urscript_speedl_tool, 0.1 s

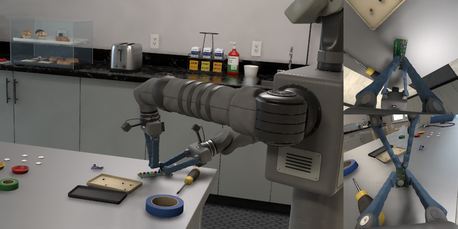R 8 590 1723, -86 32 -40, -42 0 91, 24. L -33 573 1713, 12 99 6, -36 -1 93, 3. Camera 615, 1 22 97, 100 -5 0

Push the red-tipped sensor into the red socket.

speedl(in_tool([0.000, 0.000, 0.000, 0.00, 0.00, 0.00]), a=5) # right
rq_move(206) # right
speedl(in_tool([0.006, -0.002, 0.020, 0.00, 0.00, 0.00]), a=5) # left
rq_move(248) # left
